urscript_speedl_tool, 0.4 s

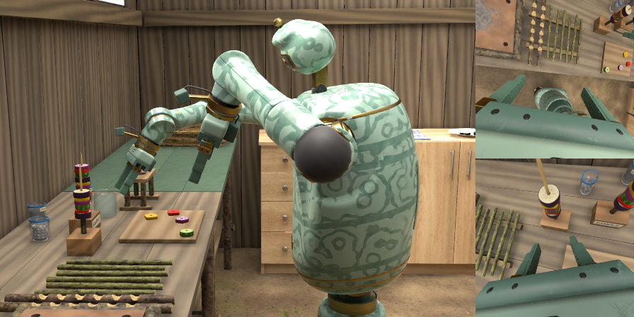R -330 414 1690, -52 83 -20, -36 0 93, 57. L -78 260 1256, -35 90 26, 16 -22 96, 110. Base. Camera 586, 0 19 98, 100 1 0

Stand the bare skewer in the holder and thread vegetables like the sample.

speedl(in_tool([-0.211, -0.026, -0.061, 0.08, -0.01, -0.10]), a=5) # right
rq_move(129) # right
speedl(in_tool([0.000, 0.000, 0.000, 0.00, 0.00, 0.00]), a=5) # left
rq_move(0) # left
set_base([0.000, 0.000, 0.000])
